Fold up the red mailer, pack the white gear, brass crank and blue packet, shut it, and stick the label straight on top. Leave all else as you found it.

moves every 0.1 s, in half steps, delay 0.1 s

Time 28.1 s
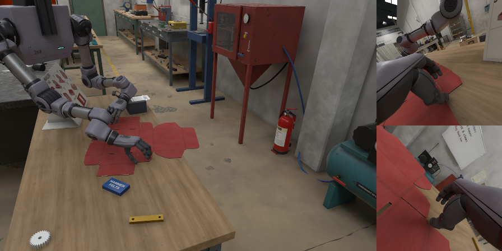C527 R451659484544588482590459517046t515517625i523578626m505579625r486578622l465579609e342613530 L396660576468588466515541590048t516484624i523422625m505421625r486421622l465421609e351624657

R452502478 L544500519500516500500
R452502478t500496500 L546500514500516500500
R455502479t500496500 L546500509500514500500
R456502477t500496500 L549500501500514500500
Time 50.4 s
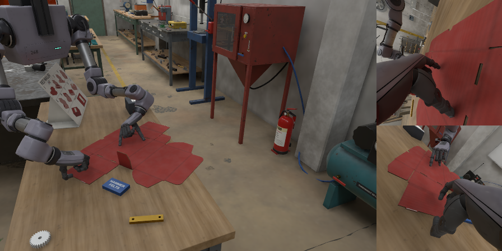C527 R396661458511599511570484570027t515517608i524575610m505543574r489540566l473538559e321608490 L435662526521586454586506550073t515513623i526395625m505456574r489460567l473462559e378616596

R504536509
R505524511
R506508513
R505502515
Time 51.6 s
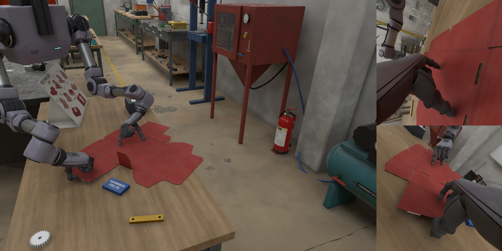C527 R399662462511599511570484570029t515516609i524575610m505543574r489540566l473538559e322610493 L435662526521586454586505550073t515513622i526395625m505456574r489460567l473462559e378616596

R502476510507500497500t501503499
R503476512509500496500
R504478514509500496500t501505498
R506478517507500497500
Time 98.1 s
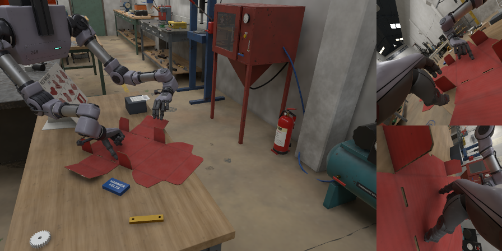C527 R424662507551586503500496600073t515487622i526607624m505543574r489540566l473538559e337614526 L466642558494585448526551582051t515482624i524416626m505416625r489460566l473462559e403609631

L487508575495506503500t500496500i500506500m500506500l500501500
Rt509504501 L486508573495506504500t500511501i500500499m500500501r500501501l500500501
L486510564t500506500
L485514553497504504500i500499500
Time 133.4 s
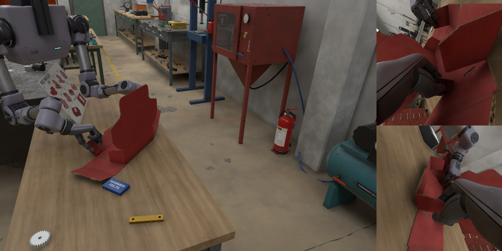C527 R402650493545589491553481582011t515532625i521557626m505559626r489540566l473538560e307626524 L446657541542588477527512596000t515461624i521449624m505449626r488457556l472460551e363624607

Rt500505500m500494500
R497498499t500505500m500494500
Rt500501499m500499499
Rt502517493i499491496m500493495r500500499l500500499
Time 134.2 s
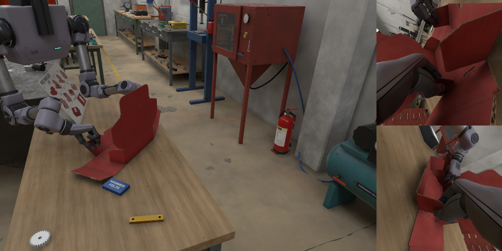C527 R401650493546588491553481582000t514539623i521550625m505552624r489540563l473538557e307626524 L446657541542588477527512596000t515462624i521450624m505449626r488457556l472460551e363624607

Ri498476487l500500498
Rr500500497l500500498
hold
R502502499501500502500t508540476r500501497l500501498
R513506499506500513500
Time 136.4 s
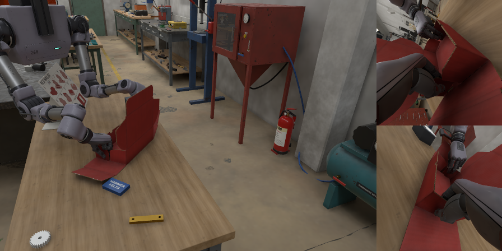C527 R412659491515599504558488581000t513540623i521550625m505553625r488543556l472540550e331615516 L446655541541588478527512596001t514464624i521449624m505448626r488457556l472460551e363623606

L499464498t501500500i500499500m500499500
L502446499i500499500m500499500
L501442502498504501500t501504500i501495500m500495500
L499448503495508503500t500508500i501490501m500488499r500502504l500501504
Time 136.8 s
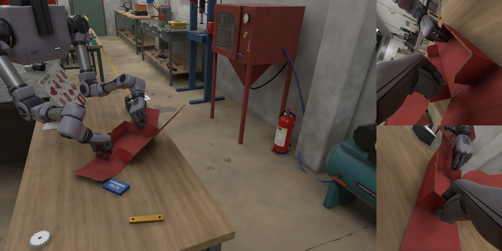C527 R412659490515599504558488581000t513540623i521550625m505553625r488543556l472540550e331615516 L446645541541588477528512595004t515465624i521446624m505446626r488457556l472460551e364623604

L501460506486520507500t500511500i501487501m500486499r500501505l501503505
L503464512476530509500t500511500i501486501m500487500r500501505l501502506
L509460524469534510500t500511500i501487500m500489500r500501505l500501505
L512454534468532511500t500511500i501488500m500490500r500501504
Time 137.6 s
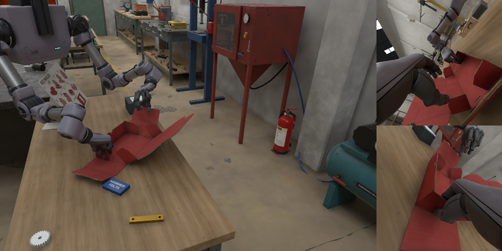C527 R412659490515599504558488581000t514540623i521550625m505553625r488543556l472540550e331615516 L450627553513578438550548571062t515492625i524415625m505415625r489460566l473462559e391617638

L525504596498498538500
L519526597510494540500
L511542594516490543500
L507550585517490541500
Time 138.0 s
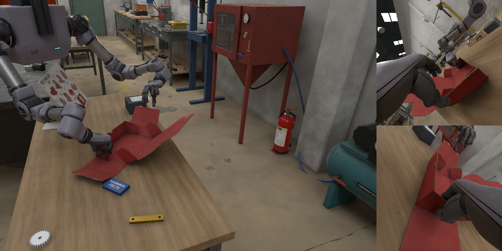C527 R412659490515599504558488581000t514540623i521550625m505553625r488543556l472540550e331615516 L453630572492581442532557575066t515494624i524413625m505413625r489460566l473462559e397610655

L501558568508492536500
L498558547498494529500
L497558526488496521500
L496552511485500511500
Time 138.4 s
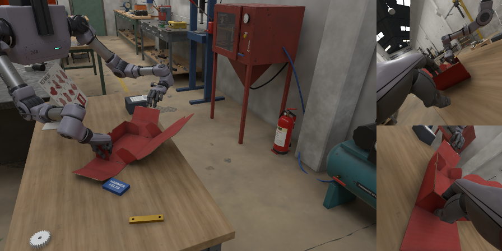C527 R412659490515599504558488581000t514540623i521550625m505553625r488543556l472540550e331615516 L453642583477578441515562577066t515494624i524413625m505413625r489460566l473462559e397609658

L496534502489502505500
hold
hold
hold
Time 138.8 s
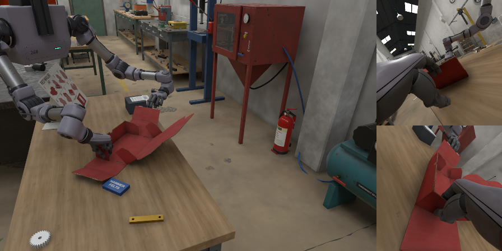C527 R412659490515599504558488581000t514540623i521550625m505553625r488543556l472540550e331615516 L452646583475574438515566573066t515494624i524413625m505413625r489460566l473462559e397609656

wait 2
L503500501
L503498501
Rt513539477i498476487
hold
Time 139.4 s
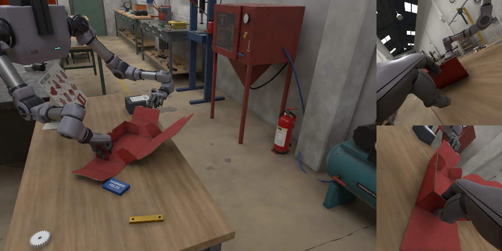C527 R412659490515599504558488581000t514540623i521550625m505553625r488543556l472540550e331615516 L452646583475574438515566574066t515494624i524413625m505413625r489460566l473462559e397609656

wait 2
L503500501 B500498502
R496512506500504500500 L504500500 B501495505
R494510507 L505500497500502500500 B501493508
R494512507499506498500 L507500497500504500500 B501491510
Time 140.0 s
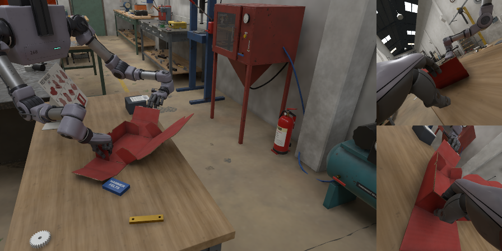C527 R412659490515599504558489581000t515539623i521549625m505553625r488543556l472540550e331616515 L453646583476574438514566574066t515494624i524413625m505413625r489460566l473462559e397609654

R493512508501506497500 L511500499500506500500 B501489511
R491512509501506497500 L512500501500506500500 B502487513
R491512509500506500500 L513500499500506500500 B502485515
R490510511500508500500 L513500499500506500500 B502484516
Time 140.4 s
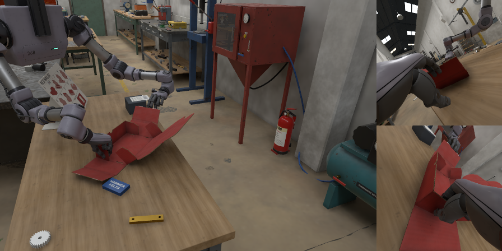C527 R412659490515599503558488581000t515539623i521549625m505553625r488543556l472540550e329617513 L453646583475574438514566573066t515494624i524413625m505413625r489460566l473462559e396607648

R490512511500508500500 L513500499500506500500 B502484517
R489512510501508497500 L514500496502508499500 B502484517
R490512511501508497500 L513500499502508499500 B502484517
R490512511500508500500 L513500499500506500500 B502485516
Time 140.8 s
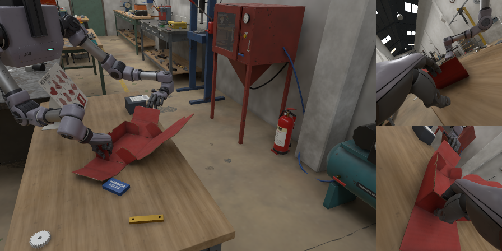C527 R412659490516599504558488581000t515539623i521549625m505553625r488543556l472540550e327619510 L453646583475574438515566574066t515494624i524413625m505413625r489460566l473462559e395605641

R490512511500506500500 L511500499500506500500 B502485515
R492512511500506500500 L511500499 B502487513
R493512508502506499500 L511500499500504500500 B502488512
R493512508 L507500501500504500500 B501491509
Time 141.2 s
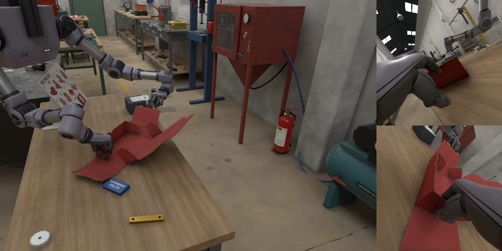C527 R412659490515599504558488581000t515539623i521549625m505553625r488543556l472540550e326620508 L453646583476574437514567573066t515494624i524413625m505413625r489460566l473462559e395602635

R494510507499504498500 L507498501502504499500 B501493507
B500495505
hold
hold
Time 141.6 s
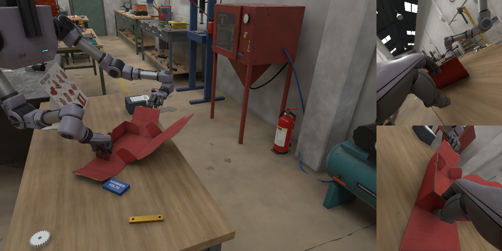C527 R412659490515599503558488581000t515539623i521549625m505553625r488543556l472540550e325621507 L453646583476575438514566574066t515494624i524413625m505413625r489460566l473462559e395601633

hold
L501500502
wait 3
R499506503500500500500
R499510503
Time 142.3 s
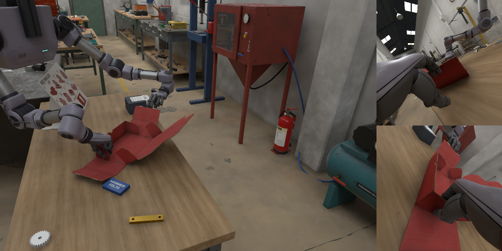C527 R412659490515599503557488581000t515539623i521549625m505553625r488543556l472540550e325621507 L453646583476575438514566574066t515494624i524413625m505413625r489460566l473462559e396601633

R499512503
hold
R499512503
hold
L502496499t500498500i500503500m500502500
R497512504498500492500 L513478485503500496500t500494500i499506500m500505500
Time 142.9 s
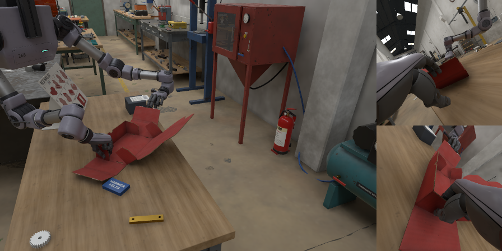C527 R412659490515599503557488581000t515539623i521549625m505552625r488543556l472540550e325621507 L453646583476575438514566574065t515493624i524414625m505413625r489460566l473462559e396601633

R497512504496500486500 L527456468507502492500t500491500m500508500
R496512502495502489500 L534440451509502487500t500495500i499505500m500505500
R498512501497502495500 L536432436512502483500t500496500i500505500m500505500
R499512503 L529434420512500483500t500497500m500504500
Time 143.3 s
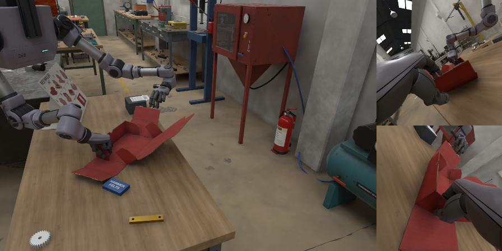C527 R412659490521598501557487581000t515539623i521549625m505553625r488543556l472540550e322622508 L459635574482580443521560578051t515486624i523421625m505420625r489460566l473462559e398600628

L520442407514500482500i500501500m500502500
L509462401520496482500t501488499i500505500m500506499r500500498l500500499
L500482401526494481500t500499500i500501500m500501500r500500501l500500501
L490508412536488483500t500493499i500504500m500504499r500500499l500500499
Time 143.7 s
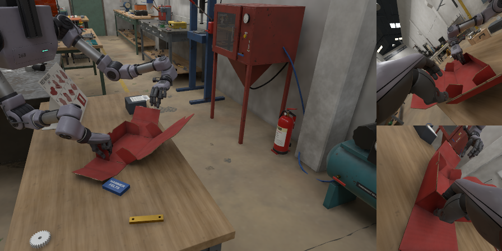C527 R412659490521598501557487581000t515539623i521549625m505552625r488543556l472540550e322622508 L462627554493589455526545585038t516478624i523425625m505426625r489460565l473462559e397602614

L484522424541484483500t499504500i500499500m500498500r500500501l500500501
L481530440543478484500
L481532456543476484500i500498500
L484530470536478487500
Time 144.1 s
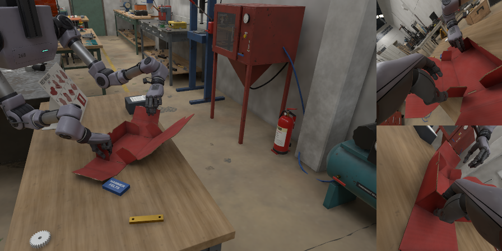C527 R412659490521598501557487581000t515539623i521549625m505552625r488543556l472540550e322622508 L459632541509598483516515597042t515481624i523424625m505424625r489460566l473462560e387607594

L485528483524484491500
L492530493514490493500
L497536499
L499540503
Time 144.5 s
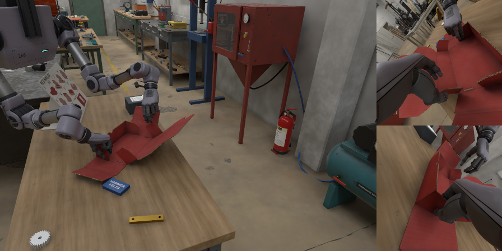C527 R412659490521598501557487581000t515539623i521549625m505552625r488543556l472540550e322622508 L457639539514599495509503600043t515482624i523424625m505424625r489460566l473462560e381609587

L499542503
L501540502
L501538502
L499524503
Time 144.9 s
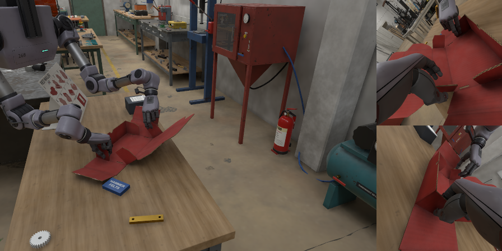C527 R412659490521598501557487581000t515539623i521549625m505552625r488543556l472540550e322622508 L457647539514599495509503600043t515482624i523424625m505424625r489460566l473462560e380610588

hold
hold
Rt511539477i498476486m500478484 L501500502t500498500i500501500m500501500
Lt500495500i500504500m500504500
L503500501501500502500i500504500
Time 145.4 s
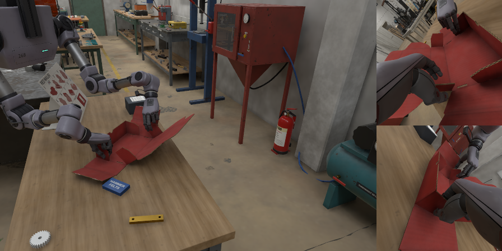C527 R412659490521598501557487581000t515539623i521549625m505552625r488543556l472540550e322622508 L457648539514599495509503600040t515480624i523425625m505425625r489460566l473462560e379610589

Lt500496500i500504500m500504500
Lt500496500i500504500m500504500
L501500502i500504500m500504500
L502500504501500502500t500497500i500504500m500504500
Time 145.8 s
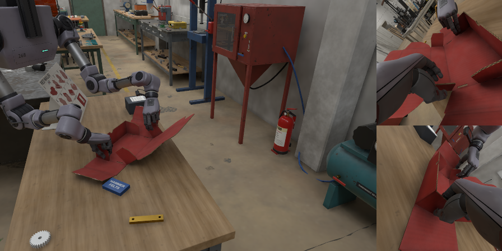C527 R412659490521598501557487581000t515539623i521549625m505552625r488543556l472540550e322622508 L457648539513599496509503600029t515475624i522431625m505431625r489460566l473462560e380610588

Lt500496500i500504500m500504500
L501500502i500504500m500504500
L501500502501502502500t500496500i500504500m500504500
Lt500496500i500504500m500504500
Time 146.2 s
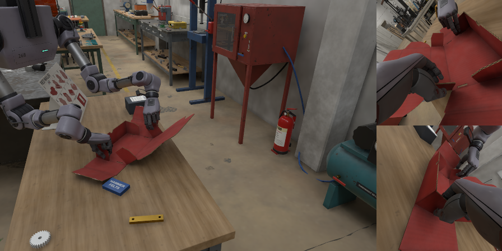C527 R412659490521598501557487581000t515539623i521549625m505552625r488543556l472540550e322622508 L457648539512599496509503600021t515471624i522436625m505436625r489460566l473462560e381609588

L503500501t500496500i500504500m500504500
Lt500496500i500504500m500504500
L503500501501500502500t500496500i500504500m500504500
Lt500496500i500504500m500504500
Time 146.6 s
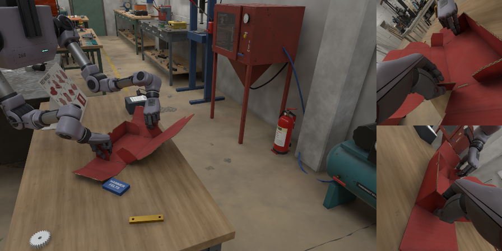C527 R412659490521598501557487581000t515539623i521549625m505552625r488543556l472540550e322622508 L458648539511599496510502599011t515466624i522441625m505441625r489460566l473462560e382608588

Lt500496500i500505500m500504500
Lt500496500i500505500m500504500
L499502503499500498500t500495500i500505500m500504500
L493504503496500491500t500499500i500501500m500501500
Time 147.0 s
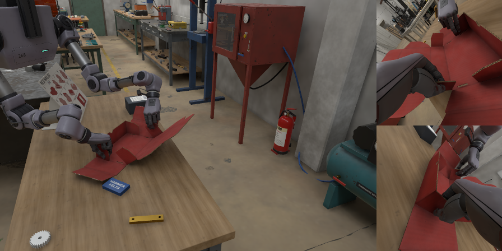C527 R412659490521598501557487581000t515539623i521549625m505552625r488543556l472540550e322622508 L458648539512599496510503599003t515463625i521446625m505444626r489460566l473462560e382608588

L483510506493500481500t502483493i499507497m500508496r500500499l500500498
L470520507489500468500t505468483i499514492m500515490r500500497
L464526508485500458500t507460475i498519489m500521487l500500497
L459532511486500460500r500500497
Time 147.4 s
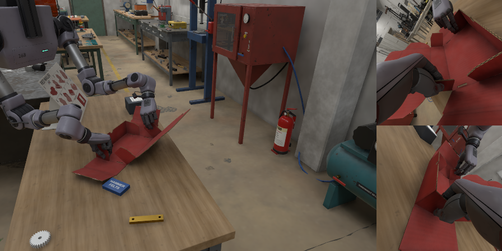C527 R412659490521598501557487581000t515539623i521549625m505552625r488543556l472540550e322622508 L454650540532594488511509599000t513458623i521448624m505445624r489460563l473462558e369617591

L461536512489498472500t508464478i498520490r500500497l500500498
L465538510496498486500l500500498
L469540510t508463477i498520490m500520489r500500497l500500498
L476538511
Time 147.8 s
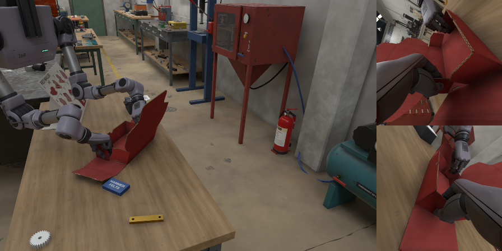C527 R412659490521598501557487581000t515539623i521549625m505552625r488543556l472540550e322622508 L447654541545588483512512599000t513457622i521447625m505445624r489460560l473462555e355623594

L483532510501500502500t508464478i498521489r500499497l500499498
hold
hold
L499512503r500499499l500499498
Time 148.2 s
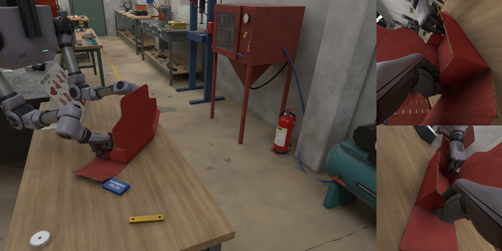C527 R413659490521598501557487581000t515539623i521549625m505552625r488543556l472540550e322622508 L445657542545588483512513598000t512457622i521446625m505445624r488458557l473461552e353623595

hold
Rt511536479i498477487m500479485
R499514503503500505500t510533483i498479489m500480487 Li498522488r500499499l500499499
R501518502505500511500t510530485i498480490m500482488
R502522499505502515500t510529487i499481491m500483489
R502526499505502515500t504530486i499485493m500486492
